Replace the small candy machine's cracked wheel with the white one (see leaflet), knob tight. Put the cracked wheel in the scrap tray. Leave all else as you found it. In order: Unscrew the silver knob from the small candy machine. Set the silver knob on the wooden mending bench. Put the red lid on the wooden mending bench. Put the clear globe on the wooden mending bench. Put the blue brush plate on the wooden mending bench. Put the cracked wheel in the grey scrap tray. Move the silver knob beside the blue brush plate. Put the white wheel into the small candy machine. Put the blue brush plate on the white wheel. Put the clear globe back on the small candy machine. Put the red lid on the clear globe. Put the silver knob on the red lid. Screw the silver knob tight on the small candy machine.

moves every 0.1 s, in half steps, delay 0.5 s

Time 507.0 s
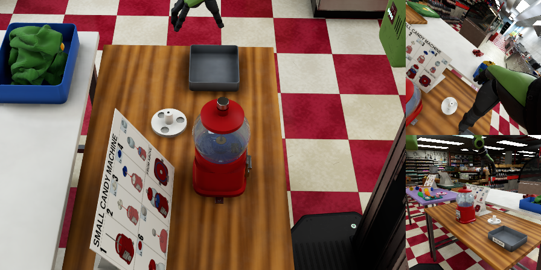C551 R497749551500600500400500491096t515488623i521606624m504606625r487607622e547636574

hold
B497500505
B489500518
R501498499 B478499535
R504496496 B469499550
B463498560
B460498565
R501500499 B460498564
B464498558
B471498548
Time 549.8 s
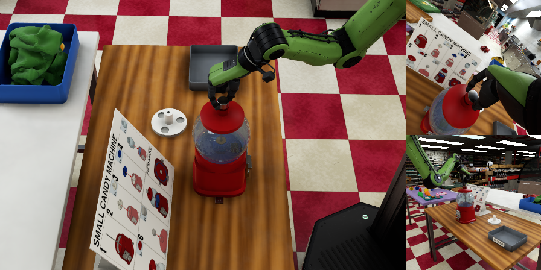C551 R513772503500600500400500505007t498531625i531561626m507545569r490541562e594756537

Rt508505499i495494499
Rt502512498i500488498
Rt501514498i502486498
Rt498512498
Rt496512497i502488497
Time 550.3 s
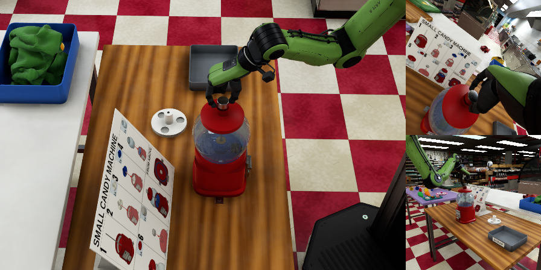C551 R513772503501600500400501505018t506524625i523570626m507545569r490541562e594756537

Rt495513497i503487496
Rt495514497i505487496
Rt495515498i506486497
Rt496516498i506486497
Rt497517498i503485497
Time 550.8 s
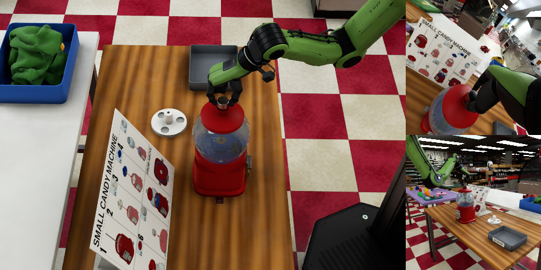C551 R513772503500600500400500505015t516526625i515567626m507545569r490541562e594756537

Rt499517498i501485496
Rt501516498i499486496
Rt496503500i504498500
Rt495499500i505501500
Rt497498500i503503500
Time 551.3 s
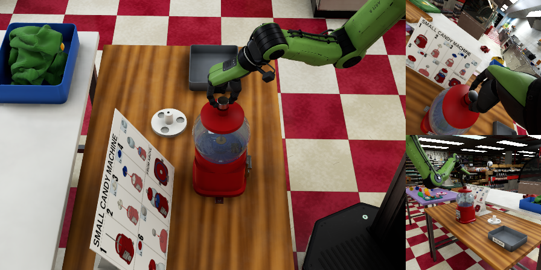C551 R513772503500600500400500505012t506528625i524565626m507545569r490541562e594756537

Rt503494500i497506500
Rt511492500i489509500
Rt517491500i483508500
Rt516495500i486504500
Rt510501499i492497499
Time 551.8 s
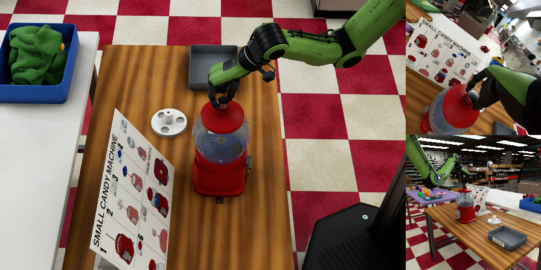C551 R513772503500600500400500505006t497531625i532561626m507545569r490541562e594756537

Rt504509498i498490498
Rt501514497i501486497
Rt498513498i502487498
Rt497512498
Rt496513497i503488497
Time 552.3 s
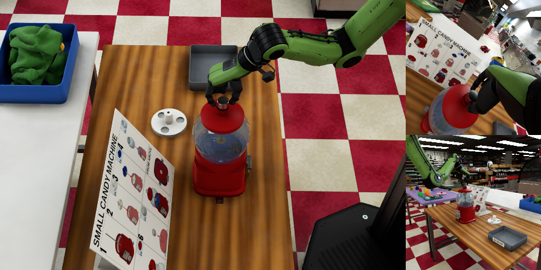C551 R513772503500600500400500505020t512523625i517571626m507545569r490541562e594756537

Rt496514497i505487496
Rt495515497i506486496
Rt496516498i506486497
Rt497517498i504486497
Rt499517498i502485497
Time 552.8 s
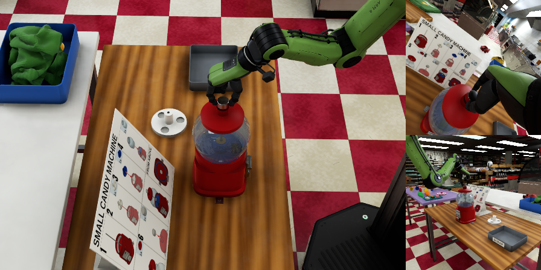C551 R513772503500600500400500505015t515526625i515567626m507545569r490541562e594756537

Rt501516498i500485496
Rt496503500i503497500
Rt495500500i504500500
Rt496499500i504502500
Rt500497500i500505500
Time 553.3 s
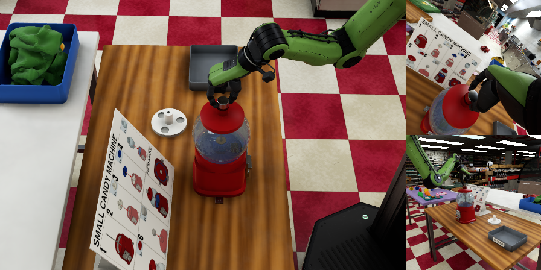C551 R513772503500600500400500505012t506528625i524565626m507545569r490541562e594756537

Rt508493500i492508500
Rt516491500i485509500
Rt517492500i483506500
Rt512498499i489500499
Rt506506499i496493499
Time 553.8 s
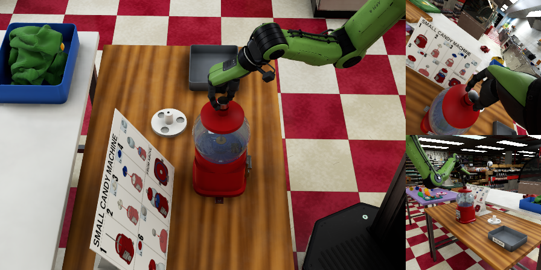C551 R513772503500600500400500505007t496531625i533561626m507545569r490541562e594756537

Rt502513498i501487498
Rt501514498i502486498
Rt498513497i502487497
Rt497513497i503487497
Rt495513497i504487496
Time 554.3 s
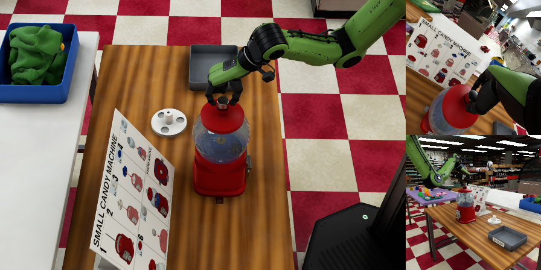C551 R513772503500600500400500505021t515522625i515571626m507545569r490541562e594756537

Rt495514497i505486496
Rt495515497i505486496
Rt497517498i505486497
Rt498517498i504485496
Rt499517499i501485497
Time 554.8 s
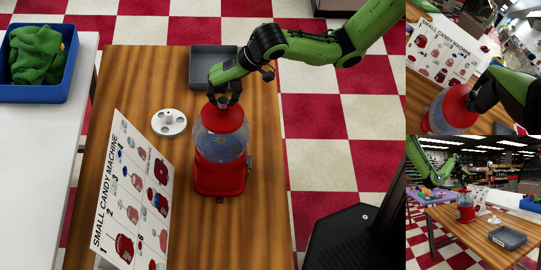C551 R513772503500600500400500505015t515526625i516567626m507545569r490541562e594756537

Ri498486496
Rt496502500i503499500
Rt495499500i504502500
Rt498497500i503504500
Rt504494500i496507500
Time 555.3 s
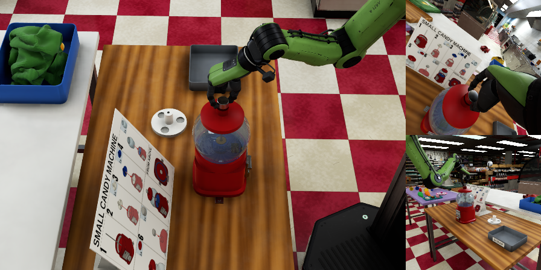C551 R513772503501600500400501505009t503529625i527563626m507545569r490541562e594756537

Rt513492500i488509500
Rt518492500i483507500
Rt515496499i487503500
Rt508503499i493496499
Rt503510498i499489498
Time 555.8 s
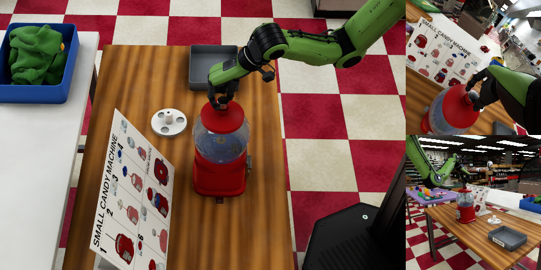C551 R513772503501600500400501505008t496530625i533562626m507545569r490541562e594756537

Rt501514498i501486498
Rt498513498i502487498
Rt497513497i502487497
Rt496513497i504487496
Rt496514497i505486496
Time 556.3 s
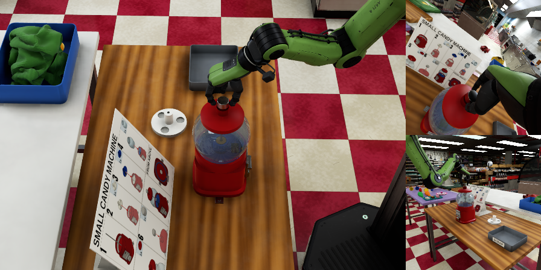C551 R513772503501600500400501505019t516524625i515570626m507545569r490541562e594756537

Rt495515497i506486496
Rt496516498i505486497
Rt497517498i504485497
Rt499517498i502485496
Rt501516498i500485496
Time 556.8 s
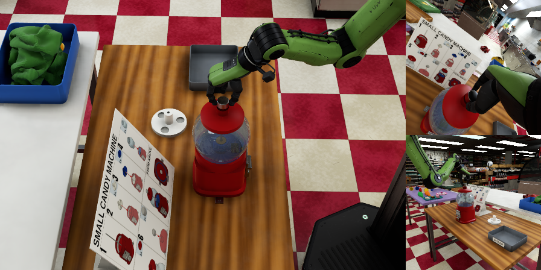C551 R513772503500600500400500505015t513526625i516567626m507545569r490541562e594756537

Rt496503500i503498500
Rt495499500i504501500
Rt496498500i503503500
Rt502495500i499505500
Rt510492500i491508500
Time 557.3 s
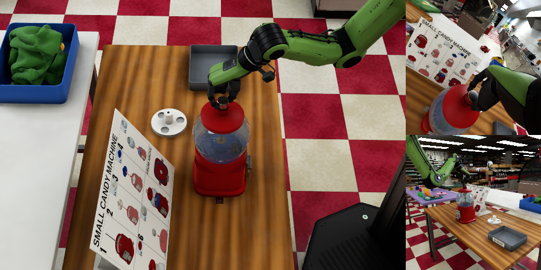C551 R513772503500600500400500505009t503530625i527563626m507545569r490541562e594756537

Rt517491500i484508500
Rt517493500i484506500
Rt511500499i490499499
Rt505508499i497492499
Rt501514498i501486498
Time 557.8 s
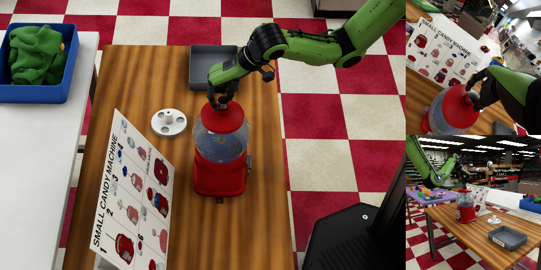C551 R513772503501600500400501505008t496531625i533562625m507545569r490541562e594756537

Rt498513498i502487498
Rt497513497i502487497
Rt496513497i503487497
Rt496514497i505487497
Rt495515497i506486496
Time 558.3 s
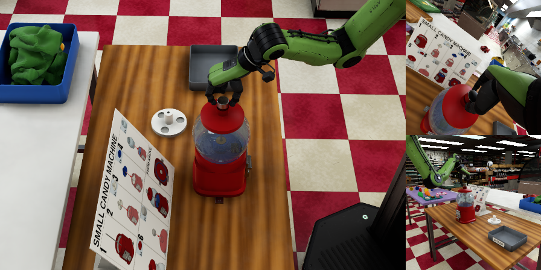C551 R513772503501600500400501505018t516524624i515569625m507545569r490541562e594756537

Rt495516497i505485496
Rt497517498i504485496
Rt498517498i502485496
Rt500517499i501485497
Rt496504500i504496500
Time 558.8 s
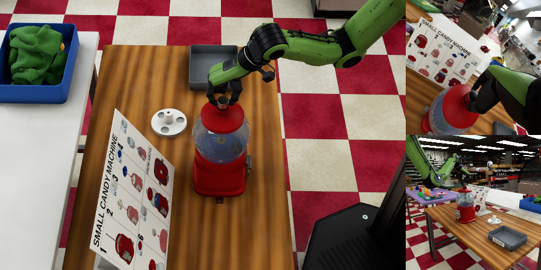C551 R513772503500600500400500505015t513526625i517567626m507545569r490541562e594756537

Rt496501500i504499500
Rt496499499i504502499
Rt499497500i501504500
Rt506493500i494508500
Rt514491500i486509500
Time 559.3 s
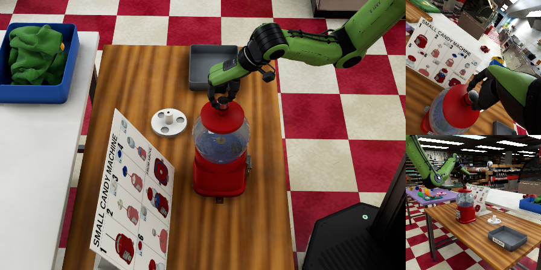C551 R513772503500600500400500505006t500532625i529561626m507545569r490541562e594756537

Rt518492500i482507500
Rt514497499i488501500
Rt507505499i495494499
Rt502512498i500487498
Rt501514498i502486498
